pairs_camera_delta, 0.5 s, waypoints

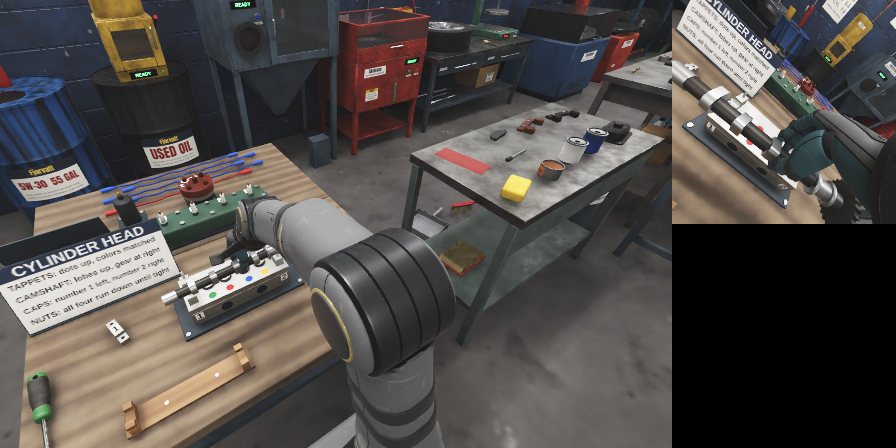R -200 85 689, -7 79 61, -55 -54 64, 14, tips 12 26 104, 20 55 106, 5 51 105. Base. Camera 696, 0 -76 -65

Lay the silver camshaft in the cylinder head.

position x=-22 y=-46 z=+71 rotation rx=+0.3 ry=-0.1 rz=+0.0 grip=-14 thumb thumb_x=+5 thumb_y=+26 thumb_z=-11 index index_x=-2 index_y=-16 index_z=-6 middle middle_x=+0 middle_y=-10 middle_z=-5 | base forward=+0 left=+0 turn_left=+0.0
